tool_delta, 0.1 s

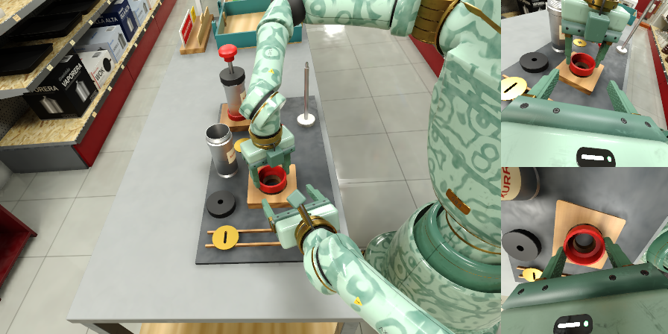R -19 563 484, 1 100 1, 90 -1 43, 70. L 15 527 387, -27 37 89, 96 0 29, 90. Base. Camera 1383, -9 73 67, 99 12 0

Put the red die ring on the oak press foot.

R500500510500500500489 L500500500 B500500500
